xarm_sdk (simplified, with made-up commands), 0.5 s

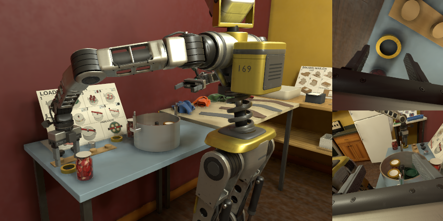R 394 -148 261, -17 98 -12, 98 18 0, 100. L 432 472 49, 0 0 -100, 25 -97 0, 74. Base. Camera -482 821 469, 70 -67 -24, -69 -73 0
right.set_servo_cartesian([393.7, -147.7, 260.5, 178.1, -82.9, 102.0])
right.set_gripper_position(776)
left.set_servo_cartesian([432.1, 472.1, 49.5, 179.9, 0.2, 14.3])
left.set_gripper_position(571)
base.move(0.0, 0.0, 0.0)

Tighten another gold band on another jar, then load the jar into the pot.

right.set_servo_cartesian([393.8, -147.8, 260.5, 178.1, -83.0, 102.0])
left.set_servo_cartesian([433.0, 470.2, 14.1, 179.9, 0.0, 14.2])
